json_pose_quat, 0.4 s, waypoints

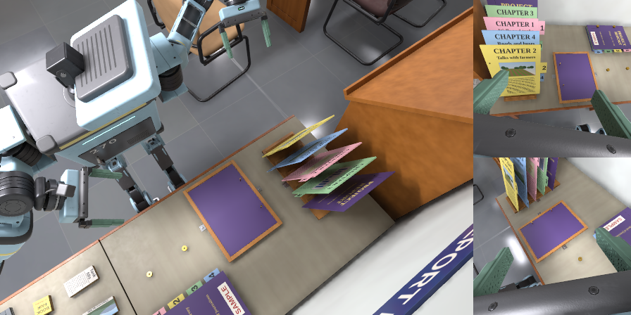R 395 -60 477, 29 70 -65, 92 -40 -2, 110. L 216 466 518, 72 -17 -67, -25 -97 -3, 110. Base. Camera 758 64 1195, -36 23 -90, 56 83 -2
{"right": {"position": [0.395, -0.060, 0.477], "rotation": [0.235, -0.761, -0.496, -0.345], "gripper": 0.110}, "left": {"position": [0.216, 0.466, 0.518], "rotation": [0.039, 0.905, -0.122, 0.406], "gripper": 0.110}, "base": [0.000, 0.000, 0.000]}

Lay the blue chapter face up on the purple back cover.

{"right": {"position": [0.395, -0.059, 0.478]}, "left": {"position": [0.216, 0.467, 0.518], "rotation": [0.039, 0.905, -0.122, 0.405]}, "base": [0.008, 0.055, 0.026]}
